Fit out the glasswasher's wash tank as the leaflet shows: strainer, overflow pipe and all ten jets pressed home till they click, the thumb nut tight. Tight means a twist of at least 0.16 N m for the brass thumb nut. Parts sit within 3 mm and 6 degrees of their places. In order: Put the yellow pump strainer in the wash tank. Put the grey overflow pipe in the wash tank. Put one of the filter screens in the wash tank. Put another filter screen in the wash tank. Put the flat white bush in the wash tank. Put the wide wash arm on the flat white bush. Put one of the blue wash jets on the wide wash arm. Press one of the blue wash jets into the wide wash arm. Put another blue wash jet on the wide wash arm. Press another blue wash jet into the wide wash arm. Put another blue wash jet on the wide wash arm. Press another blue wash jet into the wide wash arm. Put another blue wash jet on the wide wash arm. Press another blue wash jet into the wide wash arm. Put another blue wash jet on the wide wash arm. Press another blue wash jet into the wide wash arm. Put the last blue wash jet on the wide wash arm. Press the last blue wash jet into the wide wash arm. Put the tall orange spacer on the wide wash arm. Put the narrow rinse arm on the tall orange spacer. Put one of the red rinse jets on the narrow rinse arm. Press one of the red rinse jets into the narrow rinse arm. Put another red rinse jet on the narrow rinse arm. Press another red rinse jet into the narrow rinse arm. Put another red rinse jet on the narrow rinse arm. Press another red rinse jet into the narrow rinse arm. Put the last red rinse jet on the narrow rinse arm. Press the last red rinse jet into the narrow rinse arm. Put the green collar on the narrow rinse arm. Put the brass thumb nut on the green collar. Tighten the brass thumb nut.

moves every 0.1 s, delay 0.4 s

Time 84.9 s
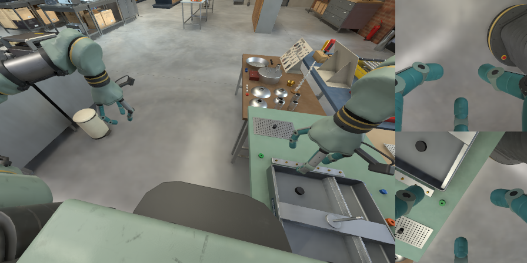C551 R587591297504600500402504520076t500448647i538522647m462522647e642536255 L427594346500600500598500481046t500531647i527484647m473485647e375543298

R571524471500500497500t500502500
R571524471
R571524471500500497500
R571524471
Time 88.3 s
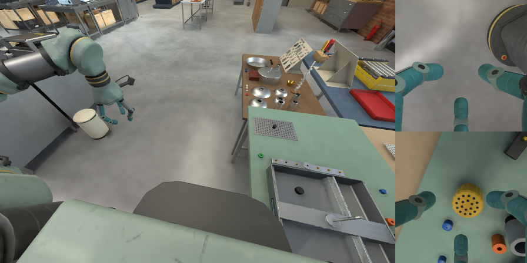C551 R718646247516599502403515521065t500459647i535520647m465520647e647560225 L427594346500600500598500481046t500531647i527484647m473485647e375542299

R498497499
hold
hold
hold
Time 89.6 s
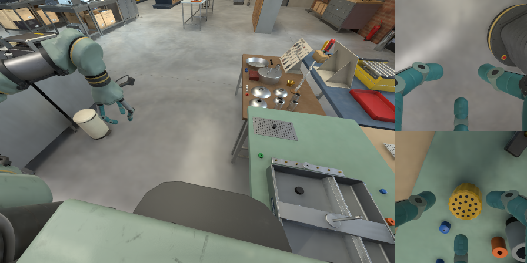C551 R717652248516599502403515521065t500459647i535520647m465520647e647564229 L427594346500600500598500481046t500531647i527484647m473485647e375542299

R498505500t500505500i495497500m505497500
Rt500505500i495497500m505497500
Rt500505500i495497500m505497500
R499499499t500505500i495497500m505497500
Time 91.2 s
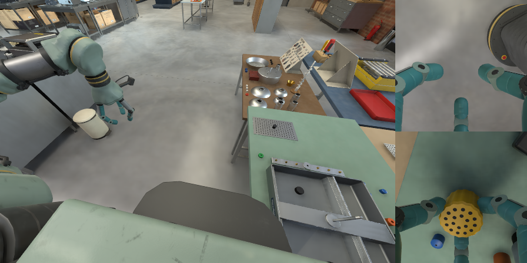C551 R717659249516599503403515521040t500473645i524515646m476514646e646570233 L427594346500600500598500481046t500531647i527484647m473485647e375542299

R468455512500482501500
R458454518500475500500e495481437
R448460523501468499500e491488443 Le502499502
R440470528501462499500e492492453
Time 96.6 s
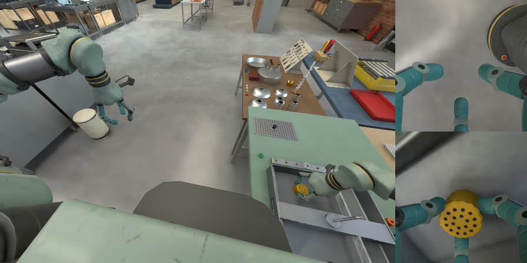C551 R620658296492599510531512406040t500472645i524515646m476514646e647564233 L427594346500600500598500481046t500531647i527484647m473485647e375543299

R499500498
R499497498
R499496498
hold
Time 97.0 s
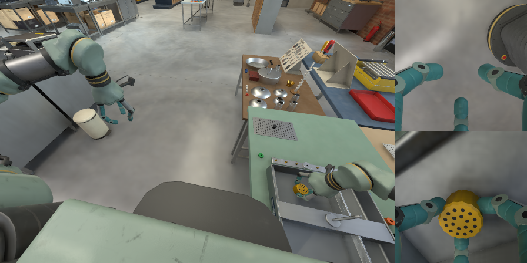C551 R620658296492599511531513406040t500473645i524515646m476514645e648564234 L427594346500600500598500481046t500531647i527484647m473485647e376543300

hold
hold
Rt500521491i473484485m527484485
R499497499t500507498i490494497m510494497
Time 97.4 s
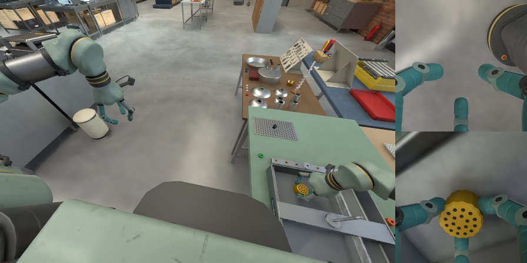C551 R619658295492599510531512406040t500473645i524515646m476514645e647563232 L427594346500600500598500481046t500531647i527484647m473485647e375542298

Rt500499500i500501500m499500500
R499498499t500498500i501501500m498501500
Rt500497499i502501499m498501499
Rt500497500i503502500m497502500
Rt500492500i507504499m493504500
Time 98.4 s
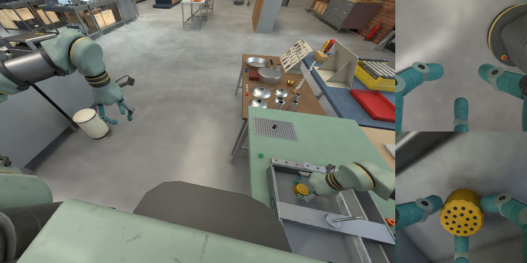C551 R619657295492599510531512406054t500465645i530518646m470518646e647563232 L427594346500600500598500481046t500531647i527484647m473485647e375543298

R500489499
R501478498
R510466493500504500500t500499500
R521460486499509499500t500504500i497498500m503498500
R539464477498516499500i496498500
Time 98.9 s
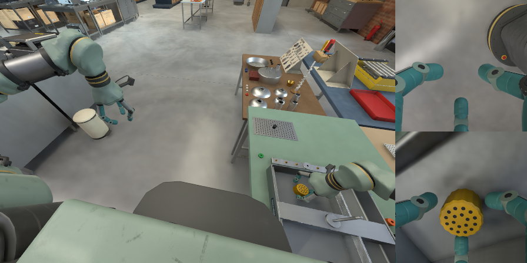C551 R619657295492599510531512406061t500462646i534519646m467520646e647563232 L427594346500600500598500481046t500531647i527484647m473485647e375543298

R552471470497521498500t500504500
R562481464497525499500t500502500i496498500m503498500
R566487461497526499500t500508498i489494497m511493497
R568492460497527499500t500502500i497498500m503498500
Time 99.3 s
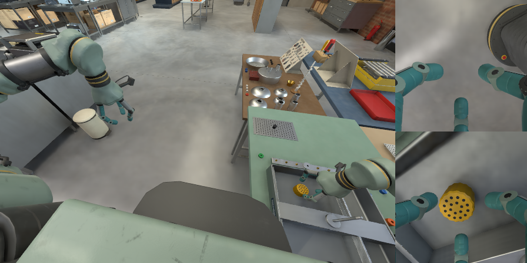C551 R625647292493599510524511404057t500464646i532518646m468519646e648559225 L427594346500600500598500481046t500531647i527484647m473485647e375543298

R568494460497528498500t500499501i502501501m499501501
R568496460496528498500t500496501m495503502
R569496460496528499500e497497484
R569497460496528499500e497500489 Le501501502
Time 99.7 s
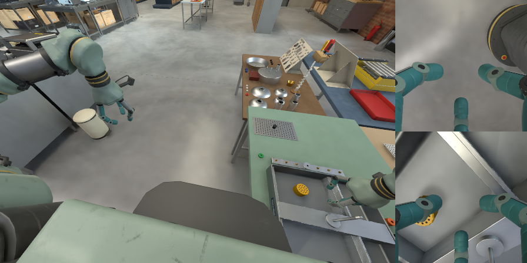C551 R644642282496600508498508400041t500470645i524514645m476514645e647554212 L427594346500600500598500481046t500531647i527484647m473485647e375543299

R569497460497527499500
R567497461497527499500
R564497462497526500500
R556498467497523500500
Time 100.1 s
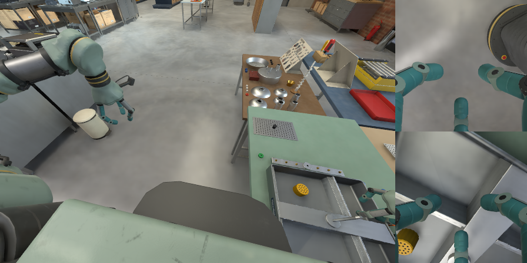C551 R667641269499600504466504406051t500466646i529517647m471517647e646552206 L427594346500600500598500481046t500531647i527484647m473485647e375542299

R547497472497519500500
R535497478498514500500
R525497484499510499500
R514498490
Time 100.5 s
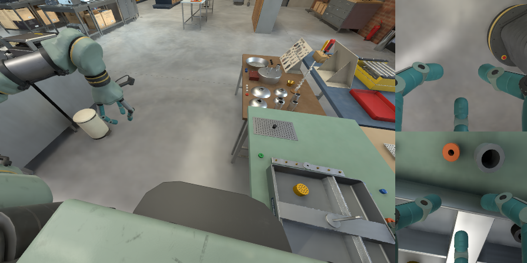C551 R685641259500600502445501417052t500466646i529517647m471517647e646553207 L427594346500600500598500481046t500531647i527484647m473485647e375543299

R507498494
hold
R500498499500501500500
hold
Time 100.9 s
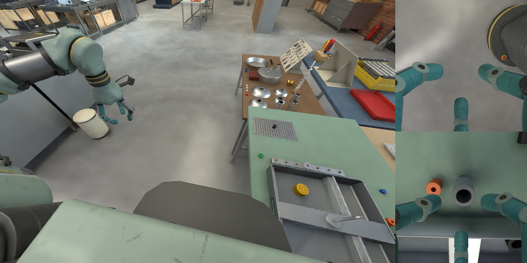C551 R695640253500600500434500425052t500466646i529517647m471517647e646554209 L427594346500600500598500481046t500531647i527484647m473485647e375543299

hold
hold
hold
hold
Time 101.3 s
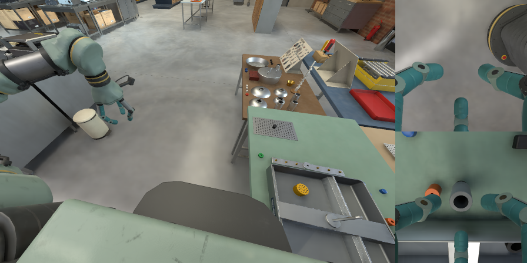C551 R695640253500600500433500425052t500466646i529517647m471517647e646554210 L427594346500600500598500481046t500531647i527484647m473485647e375543299

R498503499
R497509499
R496517499
R497523500
R497524500
R498521499
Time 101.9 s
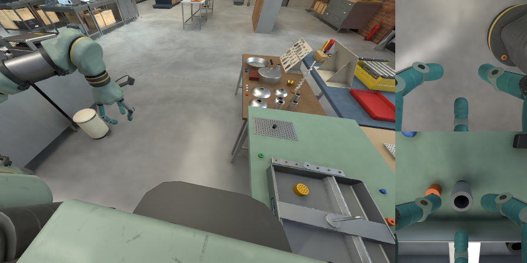C551 R695641253500600500433500426052t500466646i529517647m471517647e646554210 L427594346500600500598500481046t500531647i527484647m473485647e375543299

R499516499
R499511499t500504500i496498500m504498500
R499507499i495497500m504497500
R499504499t500504500m504497500
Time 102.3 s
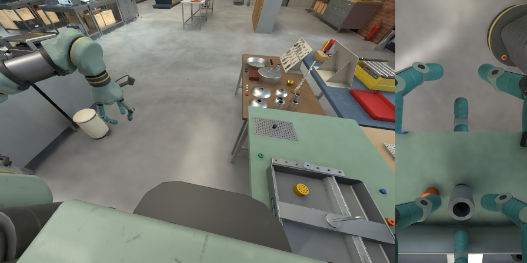C551 R694649253500600500433500426052t500466646i529517647m471517647e647556213 L427594346500600500598500481046t500531647i527484647m473485647e375543299

R499502499t500504500i495497500m504497500
Rt500504500i495497500m504498500
Rt500504500i495497500m505498500
Rt500504500i495497500m505498500
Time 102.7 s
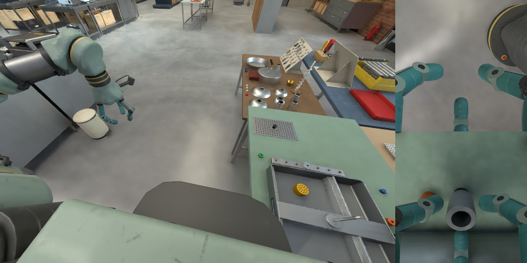C551 R694652253500600500433500426042t500470646i525514647m475514647e647557215 L427594346500600500598500481046t500531647i527484647m473485647e375543299

Rt500504500i495497500m505497500
Rt500504500i495497500m504497500
Rt500501500i498499499m502499499
Rt500511495i485491491m515491492
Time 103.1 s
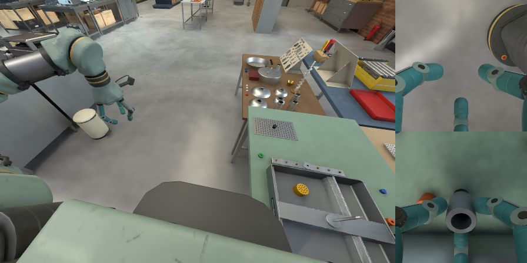C551 R694652253500600500433500426033t500475646i520512647m479512647e647557215 L427594346500600500598500481046t500531647i527484647m473485647e375543299

Rt500522489i472484481m527484482
Rt500529483i465480472m535480473
R498497499i466480474m534482475
R497489498t500527485
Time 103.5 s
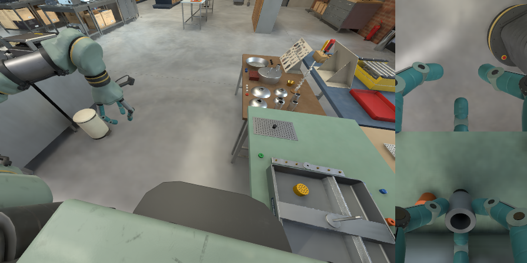C551 R694652253500600500433500426027t500477646i518510646m481510646e647557215 L427594346500600500598500481046t500531647i527484647m473485647e375543299

R494480496
R485468491
R475459484e492483455
R465452478e486481443
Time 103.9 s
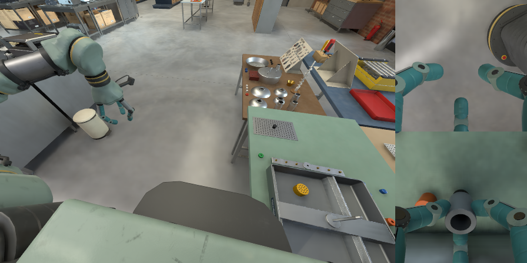C551 R694652253500600500433500426025t500479645i518510646m482510646e647557215 L427594346500600500598500481046t500531647i527484647m473485647e375543299

R457451472
R449459468
R443471464
R440485463e473485447
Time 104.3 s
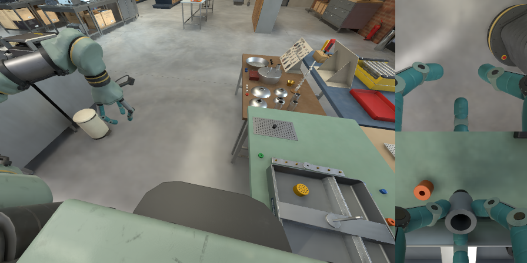C551 R689642249500600500433500426025t500479645i518510646m482510646e645552203 L427594346500600500598500481046t500531647i527484647m473485647e374543299

R441494464m534484476e473488453
R447501468e475492460
R456504473e479493469
R466504479e484495478
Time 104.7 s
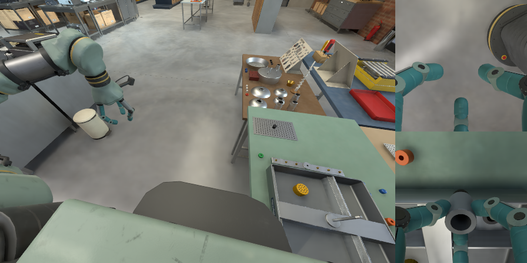C551 R673632240501600500433501426025t500479645i518510646m482510646e637546185 L427594346500600500598500481046t500531647i527484647m473485647e375543299

R476503485e490497487
R485502491e494499492
hold
hold
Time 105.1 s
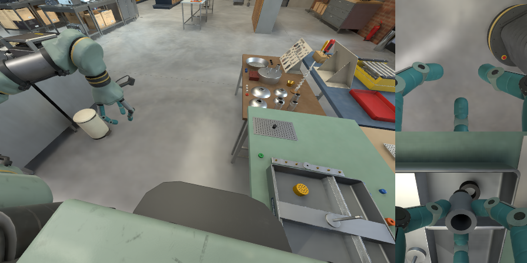C551 R658633230500600500433500426025t500479645i518510646m483510646e631544174 L427594346500600500598500481046t500531647i527484647m473485647e375543299

hold
hold
R500504498
R501510499
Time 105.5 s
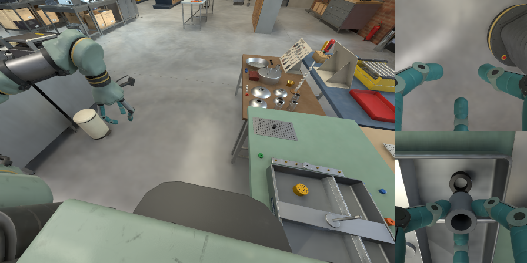C551 R656634229500600500433500426025t500479645i518510646m483510646e629544171 L427594346500600500598500481046t500531647i527484647m473485647e375543299

R501519499
R501526500
R500527500
R500525500
R499519499
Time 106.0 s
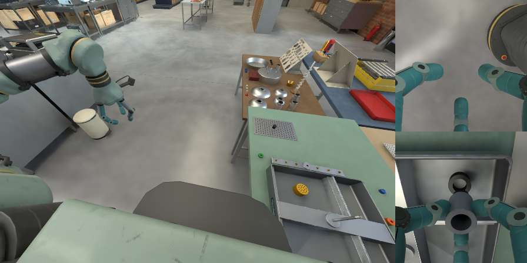C551 R656636229500600500433500426025t500479645i518510646m483510646e629545172 L427594346500600500598500481046t500531647i527484647m473485647e375543299

R499514499
R499509499e503507504
R499506499i466479473m534484475e502507503
hold
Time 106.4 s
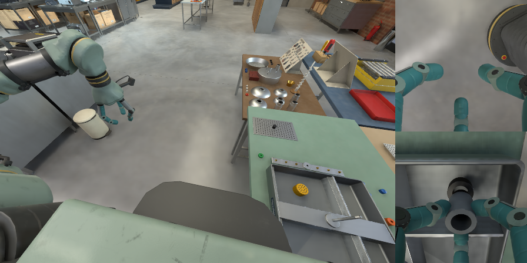C551 R656645229500600500433500426025t500479645i518510646m483510646e631548175 L427594346500600500598500481046t500531647i527484647m473485647e375543299

hold
hold
hold
R500503499
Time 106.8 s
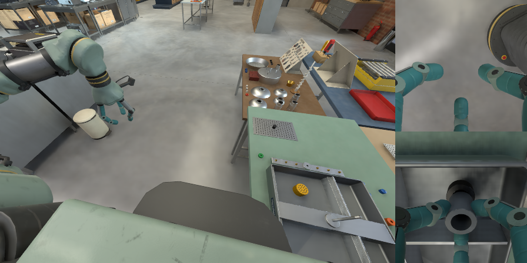C551 R656647229500600500433500426025t500479645i518510646m483510645e632549175 L427594346500600500598500481046t500531647i527484647m473485647e375543299

R500507499
R500511499
R499512499
R499513499t500526486m534485476
R499512498
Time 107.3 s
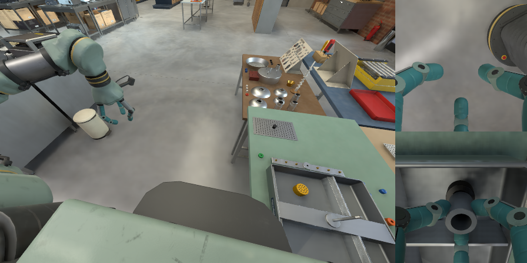C551 R656649229500600500433500426025t500479645i518510646m483510645e632549176 L427594346500600500598500481046t500531647i527484647m473485647e375543299

R499510498
hold
R500505497i466481475m532481476
R500502497
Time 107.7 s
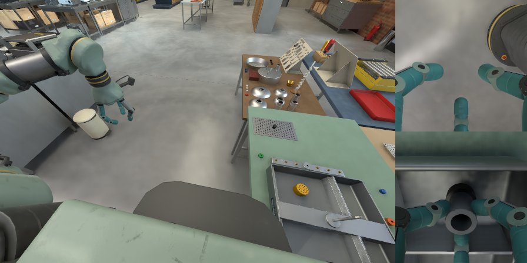C551 R656651229500600500433500426025t500479645i518510646m483511645e634551177 L427594346500600500598500481046t500531647i527484647m473485647e375543299

R500498497
R500495498
R500495498
hold
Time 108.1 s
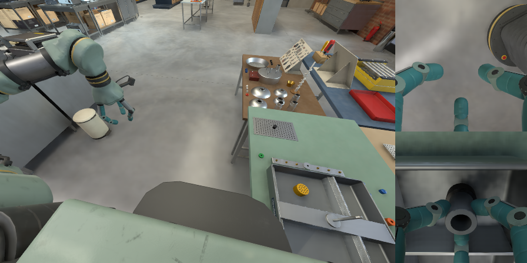C551 R657651229501600500433501426025t500479645i518510646m483510645e634551177 L427594346500600500598500481046t500531647i527484647m473485647e376543299

hold
hold
R499498499
R499498499500500500500
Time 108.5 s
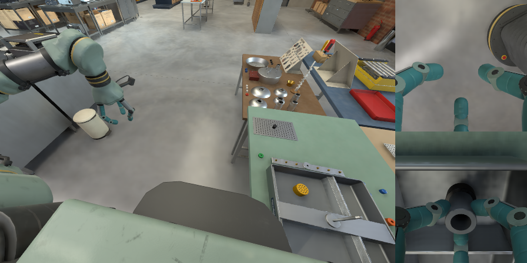C551 R655651229500600500434500425025t500478645i518510646m483510645e633550177 L427594346500600500598500481046t500531647i527484647m473485647e375543299

hold
hold
R499498499
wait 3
Rt500525486i468481476m532483476
Rt500513494i483490491m517491491
R500497498t500499500i499500500m500500501
R500496498t500498500i501501500m499501500
Rt500498500i502501500m498501500
Rt500497499i503502499m498502499
R500498499t500493500i508505500m493504500
Rt500492501m492505500
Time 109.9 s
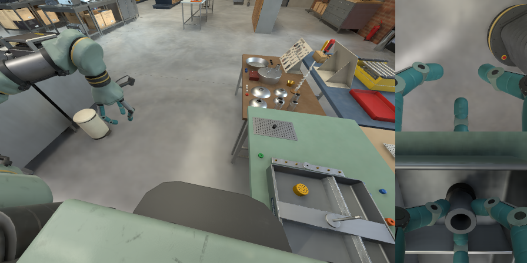C551 R656651229500600500434500425028t500476646i519511647m481510646e633550177 L427594346500600500598500481046t500531647i527484647m473485647e375543299

Rt500496501m494504500
Rt500499501m497502500
hold
hold
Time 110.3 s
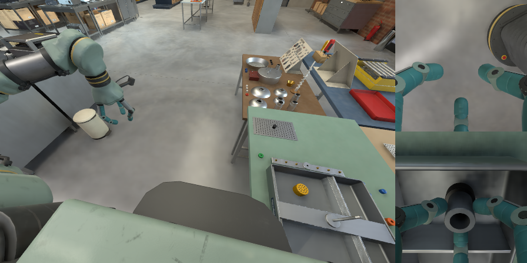C551 R656650229500600500433500425043t500470646i525514646m475514646e633550177 L427594346500600500598500481046t500531647i527484647m473485647e375543299

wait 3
R499493499
R499484499
R496470503
R492457509
R485448519e496485497
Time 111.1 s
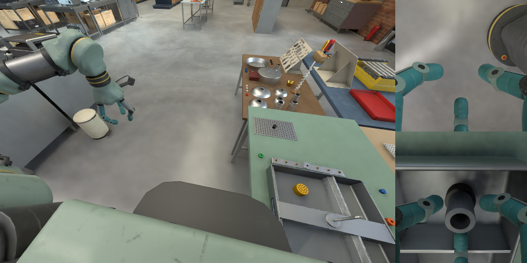C551 R656650229500600500434500425048t500469647i528516647m472516646e633550177 L427594346500600500598500481046t500531647i527484647m473485647e375543299

R478443528e499486501
R473443535e503490506
R471445538e507492512
R473451536e509495514
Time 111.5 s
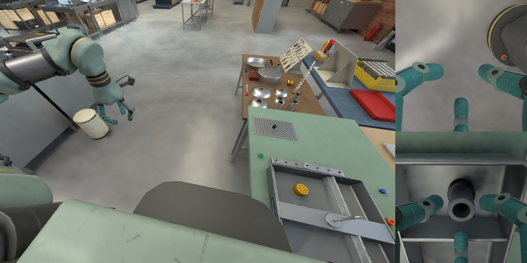C551 R655642230500600500434500425048t500469647i528516647m472516646e631545175 L427594346500600500598500481046t500531647i527484647m473485647e375543299

R476458531
R481467524
R486475517
R491483510
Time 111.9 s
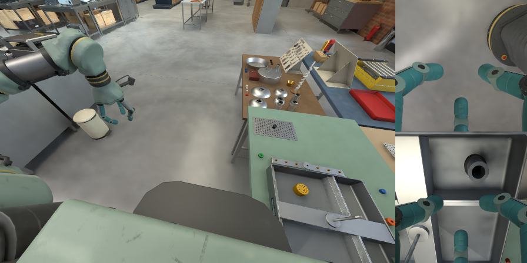C551 R647625241500600500434500425048t500469647i528516647m472516646e632543177 L427594346500600500598500481046t500531647i527484647m473485647e375543299

R495490505
hold
hold
hold
